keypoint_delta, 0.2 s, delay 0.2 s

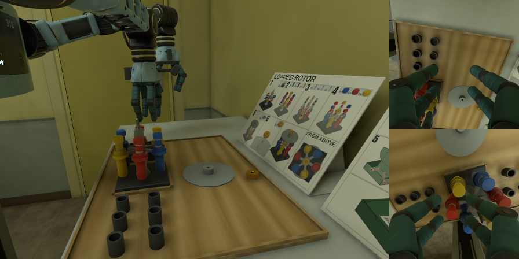R -126 122 580, 0 100 0, -4 0 -100, 34, tips 18 -26 131, 19 25 131, -19 25 131, -19 -25 132. L -91 72 763, 1 100 0, 94 0 34, 44, tips 18 30 131, 19 -30 131, -19 -30 131, -19 30 131. Base. Camera 301, -1 28 96, 100 3 0

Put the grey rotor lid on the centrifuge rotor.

R595545484501501504501500495t500499500i500502500m500501500r500499500 L501501500500500500500500500t500500500i500500500m500500499r500500500 B500500500
